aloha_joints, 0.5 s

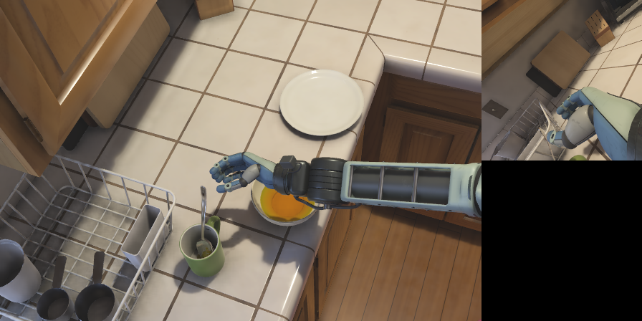R joints -32 4 8 116 149 19 -58, 724 400 163, 5 99 -12, 98 -7 -20, 30, tips 13 18 105, 18 60 105, 3 61 105, -10 62 102, -23 63 92. Camera 135 479 1117, 54 -12 -84, -38 -92 -11
[-0.556, 0.065, 0.145, 2.019, 2.600, 0.332, -1.014, 0.38, 0.013, 0.018, 0.105, 0.018, 0.060, 0.105, 0.003, 0.061, 0.105, -0.010, 0.062, 0.102, -0.023, 0.063, 0.092]

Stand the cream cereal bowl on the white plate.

[-0.538, 0.004, 0.151, 1.975, 2.650, -0.003, -0.892, 0.37, 0.013, 0.017, 0.105, 0.017, 0.060, 0.105, 0.003, 0.061, 0.105, -0.010, 0.062, 0.102, -0.023, 0.063, 0.092]
